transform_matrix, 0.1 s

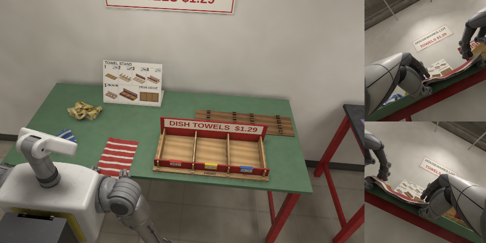R 458 -80 11, 88 21 -42, 43 0 90, 25, tips 15 27 134, 25 68 136, 7 68 135, -11 43 72. L 457 71 11, 89 -20 -42, -43 0 -90, 25, tips 15 -27 134, 25 -68 135, 7 -68 135, -11 -43 71. Base. Camera -454 -491 1363, 71 7 -70, 11 -99 1
right matrix: -0.195 0.429 0.882 0.458 0.977 0.003 0.214 -0.080 0.089 0.903 -0.420 0.011; gripper: 0.025; thumb: 0.015 0.027 0.134; index: 0.025 0.068 0.136; middle: 0.007 0.068 0.135; ring: -0.011 0.043 0.072
left matrix: -0.181 -0.426 0.887 0.457 -0.980 0.000 -0.200 0.071 0.085 -0.905 -0.417 0.011; gripper: 0.025; thumb: 0.015 -0.027 0.134; index: 0.025 -0.068 0.135; middle: 0.007 -0.068 0.135; ring: -0.011 -0.043 0.071
base: 0.000 0.000 0.000

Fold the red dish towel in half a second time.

right matrix: -0.187 0.424 0.886 0.457 0.978 -0.005 0.209 -0.080 0.093 0.906 -0.413 0.013; gripper: 0.017; thumb: 0.016 0.031 0.135; index: 0.025 0.062 0.136; middle: 0.007 0.063 0.135; ring: -0.011 0.044 0.072
left matrix: -0.181 -0.426 0.887 0.456 -0.980 0.000 -0.200 0.071 0.085 -0.905 -0.417 0.012; gripper: 0.017; thumb: 0.016 -0.031 0.134; index: 0.025 -0.063 0.135; middle: 0.007 -0.063 0.135; ring: -0.011 -0.043 0.072
